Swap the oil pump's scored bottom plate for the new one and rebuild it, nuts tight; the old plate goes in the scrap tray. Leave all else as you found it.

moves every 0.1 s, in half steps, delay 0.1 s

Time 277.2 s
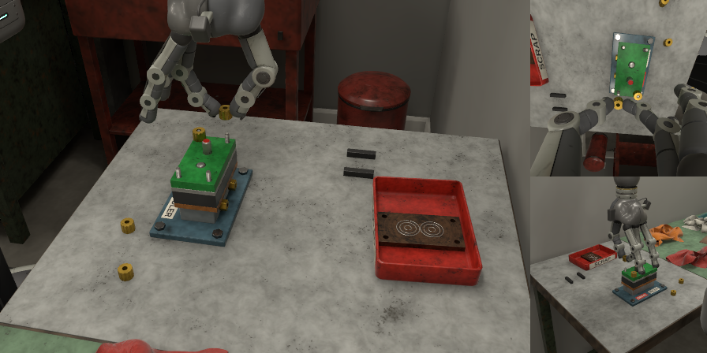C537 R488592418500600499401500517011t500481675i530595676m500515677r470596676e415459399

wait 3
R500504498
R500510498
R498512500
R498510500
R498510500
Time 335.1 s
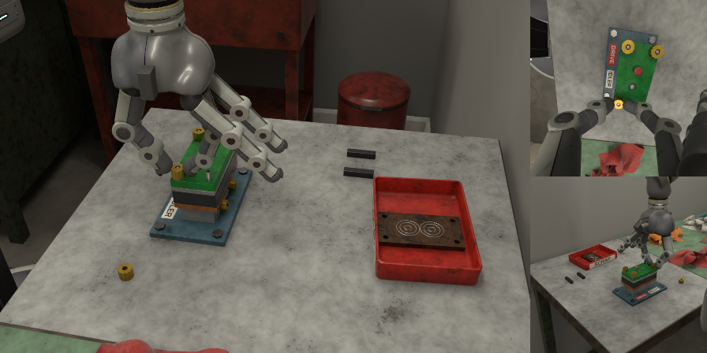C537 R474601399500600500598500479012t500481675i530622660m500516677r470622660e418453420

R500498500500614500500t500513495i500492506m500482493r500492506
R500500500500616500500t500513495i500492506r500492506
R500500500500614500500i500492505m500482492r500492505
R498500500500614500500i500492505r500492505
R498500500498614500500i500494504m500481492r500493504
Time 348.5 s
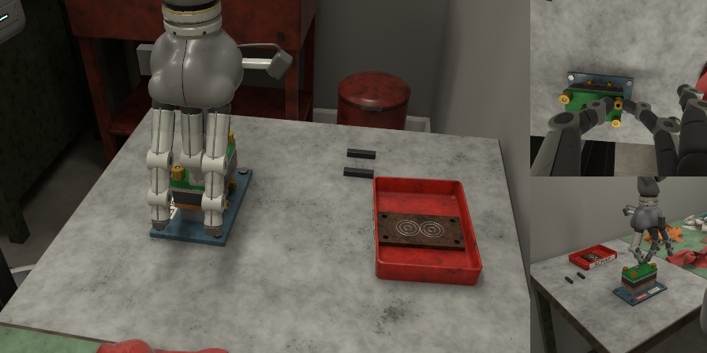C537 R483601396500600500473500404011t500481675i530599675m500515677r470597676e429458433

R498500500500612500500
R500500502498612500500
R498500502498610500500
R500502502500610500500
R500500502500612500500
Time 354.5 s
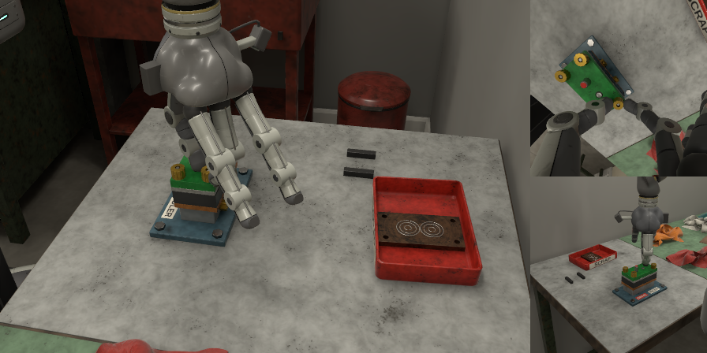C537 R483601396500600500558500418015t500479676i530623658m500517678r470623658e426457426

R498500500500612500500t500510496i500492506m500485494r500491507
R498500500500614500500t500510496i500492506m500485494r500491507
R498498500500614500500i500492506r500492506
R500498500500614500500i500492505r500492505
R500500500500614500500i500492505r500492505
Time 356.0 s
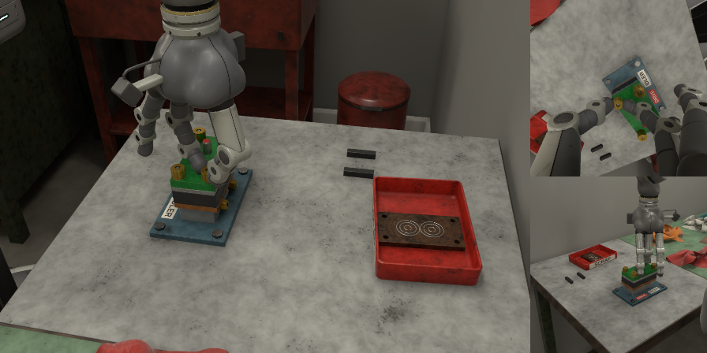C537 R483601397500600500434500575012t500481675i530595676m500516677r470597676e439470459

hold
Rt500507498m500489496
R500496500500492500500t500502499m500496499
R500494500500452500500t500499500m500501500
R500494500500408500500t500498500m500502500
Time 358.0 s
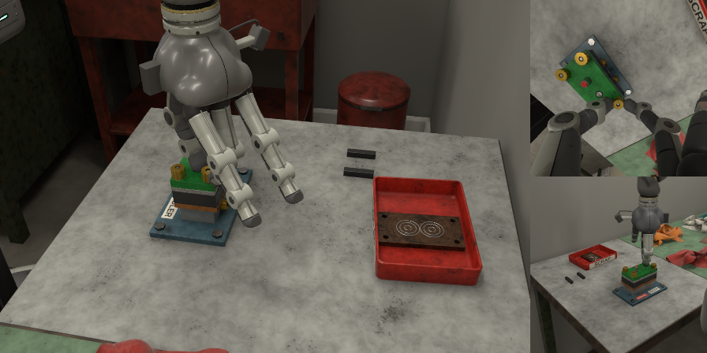C537 R483601396500600499564499423014t500480676i530623658m500517678r470625657e426457426

R500500500502596500500i500491508m500484493r500490508
R500500500500612500500t500511496i500491507m500484494r500493505
R500500500500614500500i500492506r500495503
R500498500500614500500i500494504r500498501
R498498500500614500500
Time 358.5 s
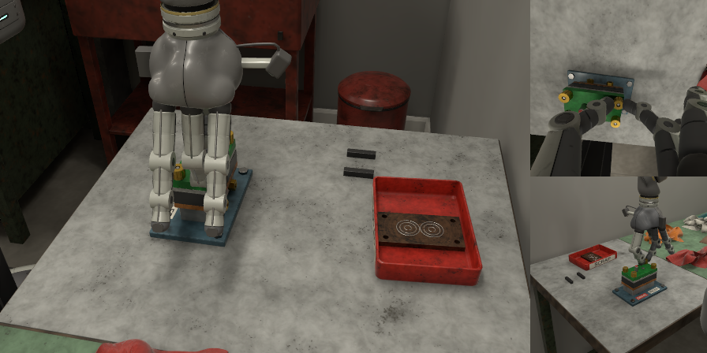C537 R483601396500600500476500403012t500481676i530610669m500516677r470606672e429458433

R498500500500614500500
R500500500500614500500
R500500500500612502500i500503498r500505497
R500500500500612502500
R500500500498614500500e516516544
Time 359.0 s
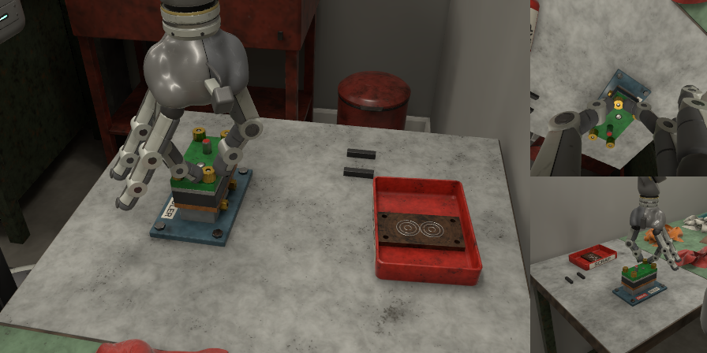C537 R483601396500600501402500478012t500481676i530604673m500516678r470605672e433462444

R500498502498614500500
R500500500500614500500
R500500500500606500500t500508497i500503498m500488495
R500498500500564500500t500503499i500501499m500496498
R500498500500512500500t500499500i500501500m500501500
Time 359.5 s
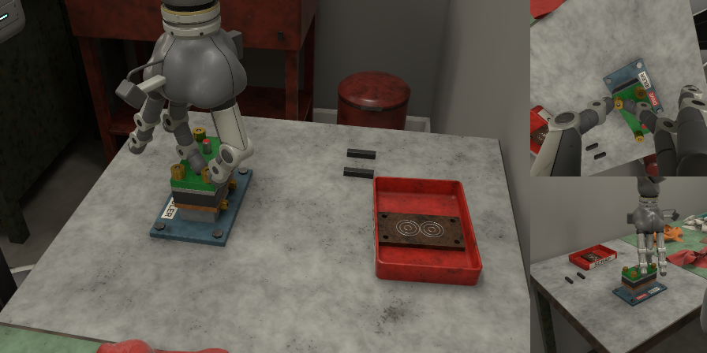C537 R483601397500600500431500573012t500481676i530604673m500516678r470608670e439468457

R500494500500452500500t500498500m500502500
R498494500500406500500t500496500i500502499m500502500
R498496498500388500500m500502500
R500498498500386500500i500501500m500503500
R500498500500386500500i500502499r500502499
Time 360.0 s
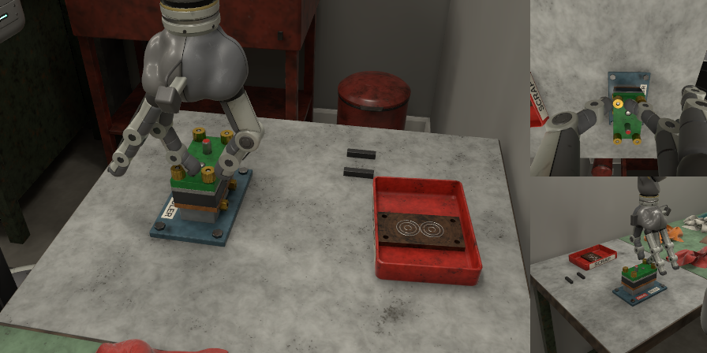C537 R483600396500600500401500514019t500477676i530605672m500519678r470608670e435464451

R500498500500386500500i500509494r500508494
R500500500500386500500i500507495r500511492
R500500500502386500500i500512491m500501500r500508494
R500504500502386500500t500499500i500512490
R502506500500388500500i500509493r500505496
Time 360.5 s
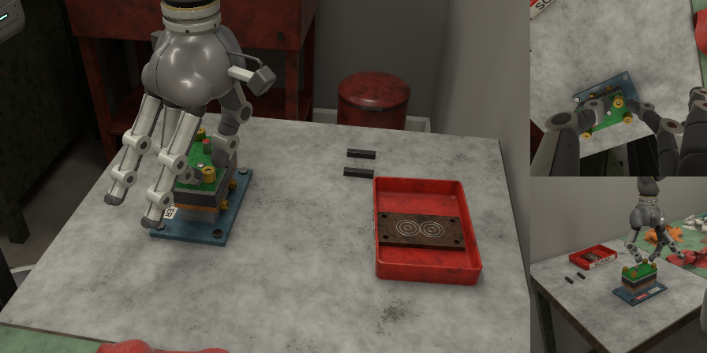C537 R483600396500600500444500417022t500476676i530616665m500522678r470615665e430459439

R500504500500388500500i500506494
R500502500500386500500t500504500i500504496m500496500r500508493
R500500498500388500500t500505500m500495500r500506494
R500500500502396500500t500505500m500495500
R500500500502436500500t500502499i500500501m500497499r500503497
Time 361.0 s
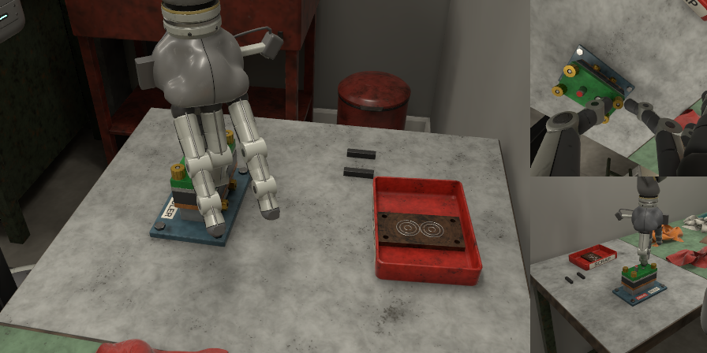C537 R483601396500600500548500412016t500479676i530624657m500519678r470621661e427457428

R500498498500488500500t500505498i500497503m500493497r500502498
R500498500500548500500t500509496i500493506m500487494r500499501
R500500500500594500500t500511496i500493506m500485494r500495504
R500500500500612500500t500511496i500492506m500485494r500493505
R500498500500614500500i500492506r500493505
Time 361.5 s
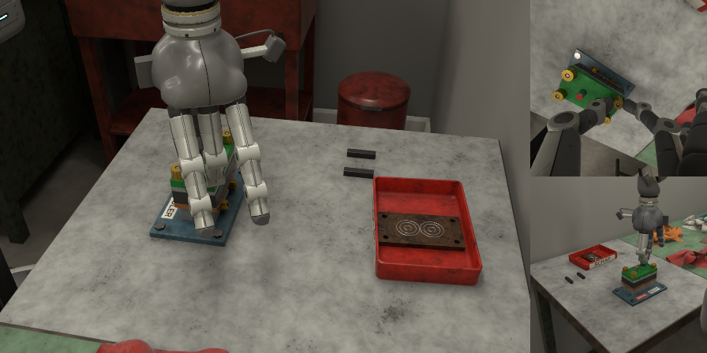C537 R483601396500600500520500402012t500480675i530618662m500516677r470616665e427457429

R500498500500614500500i500492506r500493505
R500498500500614500500i500492505r500492505
R498500500500612500500i500492505r500494504
R500500500500612500500i500492505
R500498500498614500500i500492505r500497502
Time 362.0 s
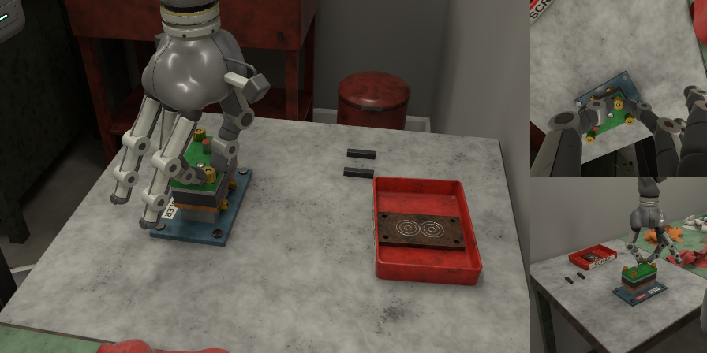C537 R483601396500600501415500447012t500481675i530605672m500516677r470605672e432461441

R500498500498614500500r500499501
R500500500500612500500
R500500500500612500500r500502499
R500498500500614500500r500503498
R500500502500606500500
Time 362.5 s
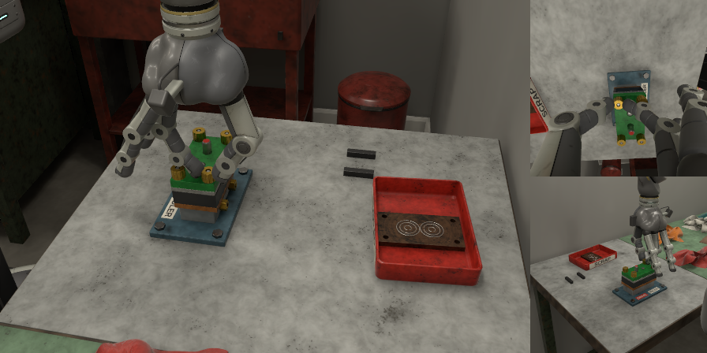C537 R483601396500600500410500543012t500481675i530599675m500516677r470605672e437465452

R500500500500564500500
R500498500500520500500
hold
hold
Rt500508497m500489496r500502499
R500496500500492500500t500503499m500496499r500501500
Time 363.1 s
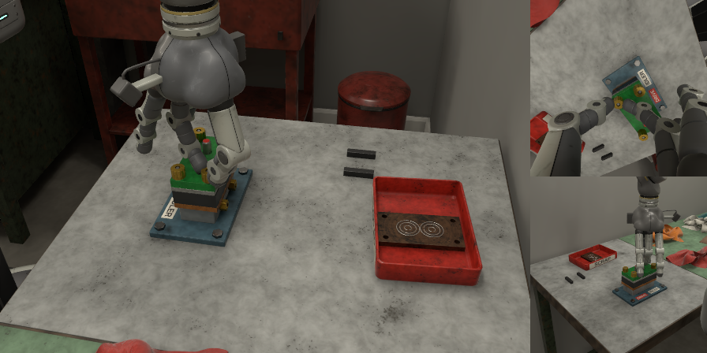C537 R483601397500600500434500575012t500481675i530599675m500516677r470605672e439470459

R500494500500450500500t500499500m500501500
R498494500500406500500t500498500m500502500e475466452
R498494498500390500500t500497500m500502499
R500498498500386500500
R500500502500386500500t500498500i500503498m500502500r500503498
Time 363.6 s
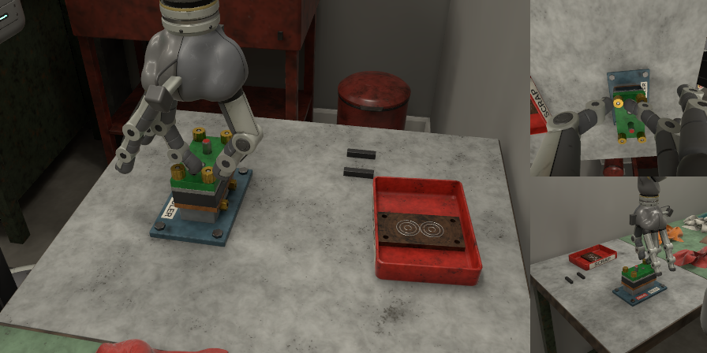C537 R483600396500600500403500525016t500479675i530599675m500518677r470605672e435464451

R500500500500388500500t500498500i500514491m500502501r500508494
R500498498500388500500i500515490m500502501r500514490
R500500500500386500500i500516489m500502501r500511492
R500504500500386500500i500513490r500509493
R500506500500388500500i500510492r500505496
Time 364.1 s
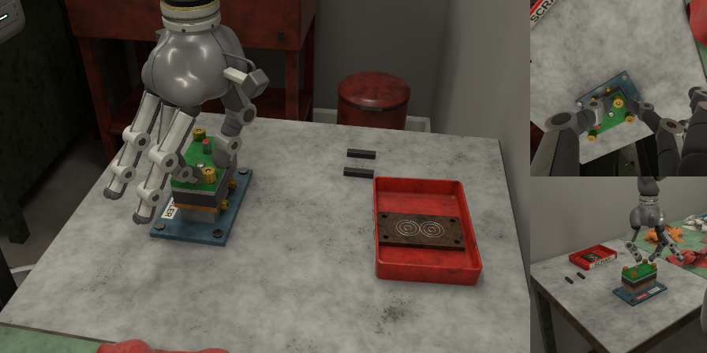C537 R483600396500600500435500424021t500477675i530614665m500521678r470614666e430459439

R500504500500388500500t500499500r500505496
R500502500500386500500t500503501i500504497m500496500r500509492
R500500500502388502500t500504501m500495500r500508493
R500500500500396502500t500504500m500495500
R500500500500436500500t500502499i500499501m500497499
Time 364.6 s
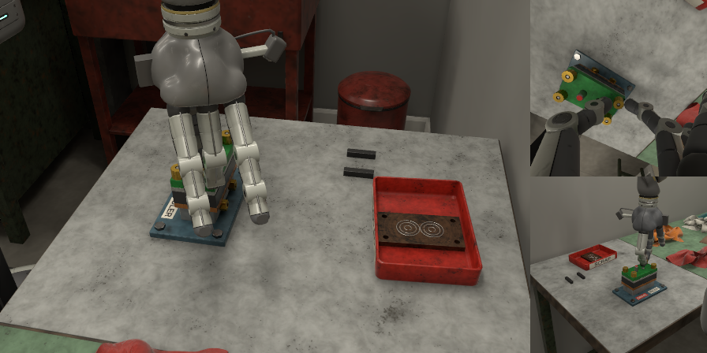C537 R483601396500600500539500408017t500478676i530625656m500519678r470620661e427457428

R498498500500488500500t500507497i500497503m500490496r500501499
R500500500500548500500t500511495i500493506m500482492r500496503
R500500500502594500500t500513495i500491508m500479491r500492506
R500498500500612500500t500513495i500492506m500479491r500492506
R498498500500614500500i500492506r500495503
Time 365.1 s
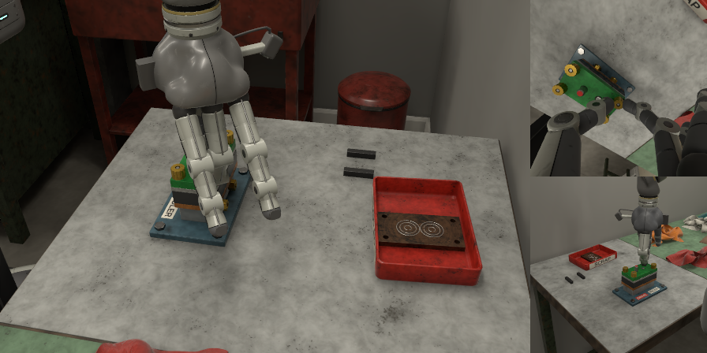C537 R483601396500600500531500405012t500481675i530619662m500516677r470615665e427458429

R500498500500614500500i500492506r500499501
R500500500500614500500i500492505r500501499
R498500500498612500500
R500498502498612500500
R500498502500614500500i500494503r500503498
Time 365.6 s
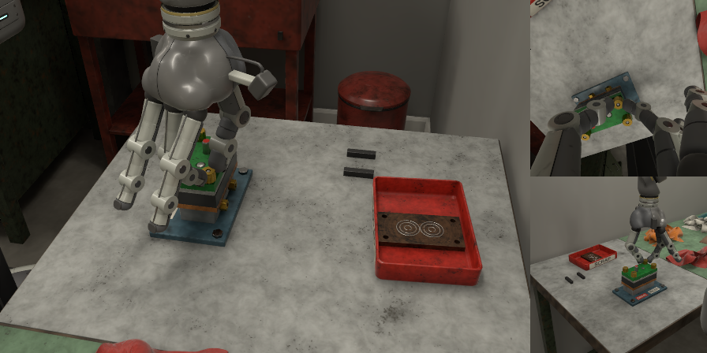C537 R483601396500600500429500430011t500481675i530606671m500515677r470605672e431460439

R500500500500614500500i500493504
R500500500500614500500i500493504
R500498502498612500500i500494503
R500500502498612500500
R500500500500606500500t500509497i500499500m500485494r500502498
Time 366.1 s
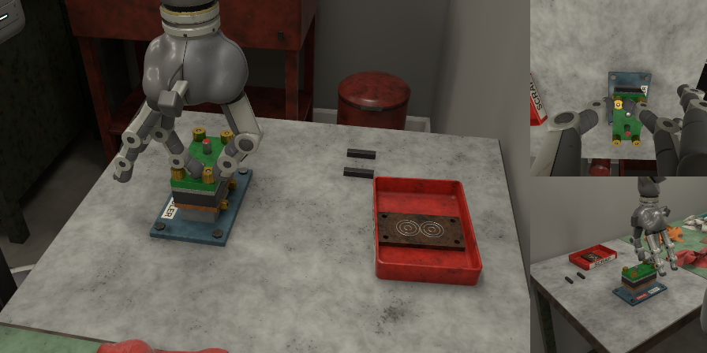C537 R483601396500600500406500533011t500481675i530598675m500516678r470605672e436465452

R500498500500564500500t500503499i500501499m500494498r500501500
R500496500500512500500t500499500i500502499m500501500r500501500
R500494500500452500500t500498500m500502500
R500494500500406500500t500497500m500503500
R500496498500388500500e475466442
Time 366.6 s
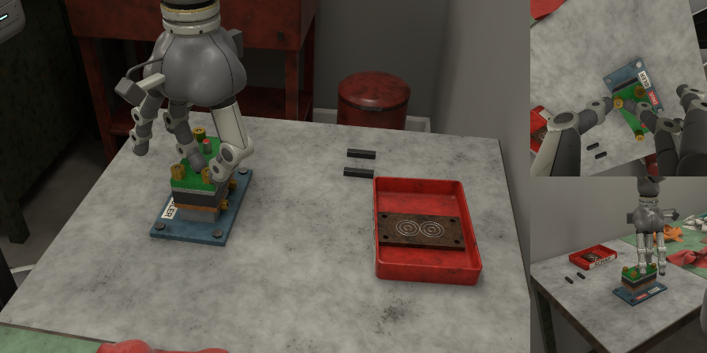C537 R483601397500600500422500563015t500480675i530598675m500518678r470605672e438468457

R498498498500386500500i500505498m500503500r500504497
R500498500500388500500i500513493r500509494
R500500500500386500500t500499500i500516490m500502500r500511493
R500504500500386500500t500499500i500516488r500516488
R500506498500388500500i500511491
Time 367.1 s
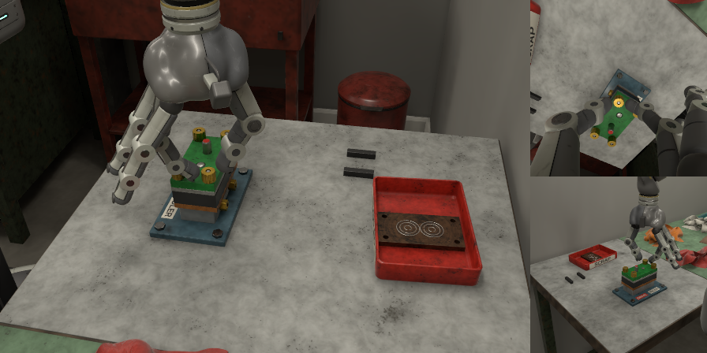C537 R483600397500600500409500459020t500477675i530610669m500521678r470610669e432461443

R500504500500388500500t500499500i500509493r500507495
R500502500500386500500t500503500i500506495m500496500r500508493
R500500500500386502500t500504500m500495500
R500500500500396502500m500495500
R500498500502436500500t500501500m500498499
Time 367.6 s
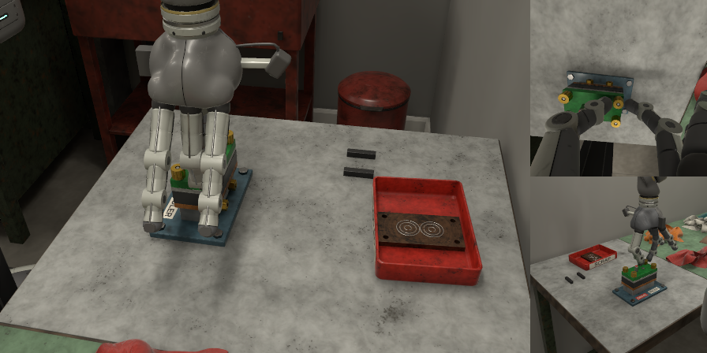C537 R483601396500600499496499400017t500478675i530622659m500519678r470623659e428458432

R500498500502488500500t500505498i500502498m500490496r500498502
R500500500500548500500t500511496i500498501m500483493r500493506
R500502500500594500500t500514495i500495504m500479491
R498500502500612500500i500494505m500481492r500492506
R498500500500614500500i500495503m500480492r500492506
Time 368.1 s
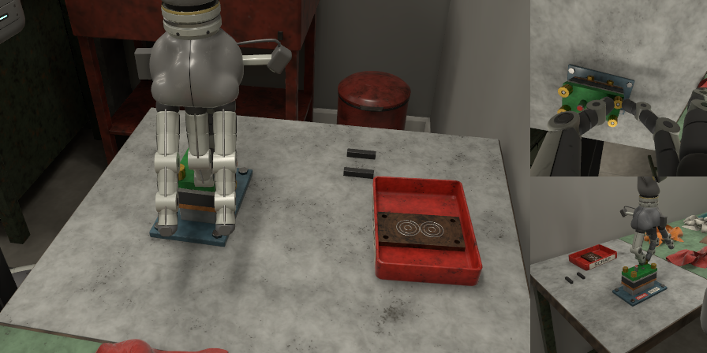C537 R483601396500600500487500401011t500481675i530615665m500515677r470619662e429458432

R500500500500614500500i500496502r500492506
R500500502500614500500i500497502r500492505
R500500502500614500500i500492504r500492505
R500502502498614500500i500492505r500493504
R500502502498614500500r500493504
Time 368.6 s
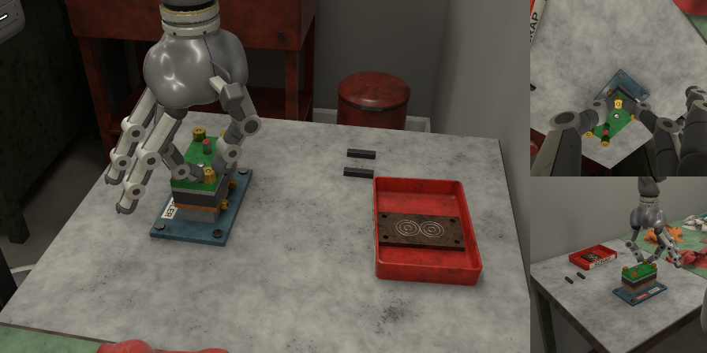C537 R483601396500600500402500478010t500482675i530605672m500515677r470606671e434462447

R500500500500614500500i500494503m500481492r500494503
R500502500500614500500t500511496i500497501r500495502
R500502500500606500500m500482492r500496502
R503502503500564500500i500497501r500496502
R503504503500520500500t500509496i500496502r500496502
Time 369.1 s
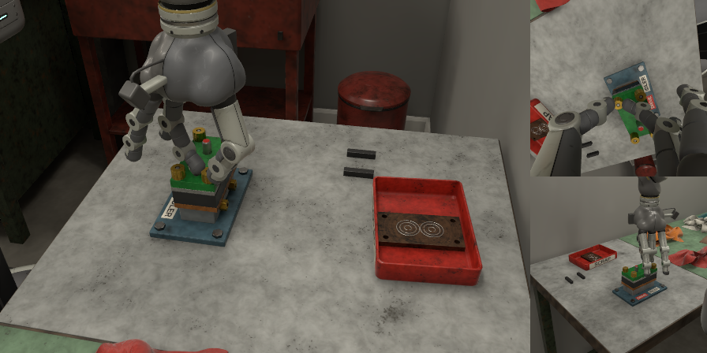C537 R483601396500600500427500569010t500482675i530599675m500516678r470598675e438468458

Rt500507497i500497501m500486495r500498501
Rt500504499i500502499m500492498r500502499
R500500500500500500500t500502500i500508496m500495499r500509495
Rt500502499i500512494r500512493
Ri500512493r500512493
